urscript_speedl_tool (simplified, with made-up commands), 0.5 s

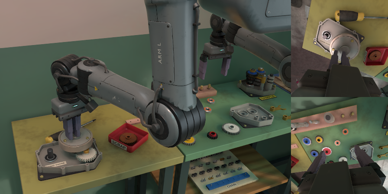R 293 526 1129, 0 100 0, 91 0 41, 94. L -186 578 774, 0 100 0, 75 0 66, 14. Base. Camera 682, 3 50 87, 100 -5 0

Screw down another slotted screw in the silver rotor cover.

right: speedl(in_tool([0.000, 0.000, 0.000, 0.00, 0.00, 0.00]), a=5)
right: rq_move(0)
left: speedl(in_tool([0.015, -0.027, 0.000, 0.01, -0.01, -2.11]), a=5)
left: rq_move(218)
set_base([0.000, 0.000, 0.000])
